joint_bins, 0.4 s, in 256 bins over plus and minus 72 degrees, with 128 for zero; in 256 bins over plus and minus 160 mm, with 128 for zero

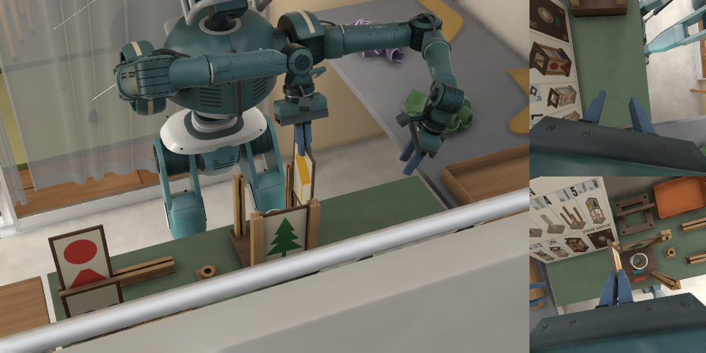R joints 124 3 -95 96 -76 86 93, 396 72 328, 33 -1 -94, -4 -100 0, 4. L joints 104 79 -103 103 -68 89 -86, 384 361 188, -12 -32 -94, -94 34 0, 42. Torso joints 375. Base. Camera 1559 -474 1378, -70 27 -66, 36 93 0

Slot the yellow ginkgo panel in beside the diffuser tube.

118 126 117 137 115 116 139 0 128 128 128 128 128 128 128 98 128 128 128 128
